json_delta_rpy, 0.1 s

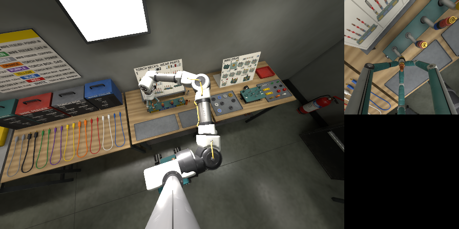R 564 0 172, 0 0 -100, -97 -24 0, 21, tips 0 -17 200, 14 8 199, -15 8 200. Base. Camera 48 -23 1080, 38 -12 -92, -30 -95 0

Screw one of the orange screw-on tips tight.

{"arm": {"position": {"x": -0.2, "y": 0.6, "z": 0.2}, "rotation": {"roll": 0.0, "pitch": 0.0, "yaw": 11.5}}}
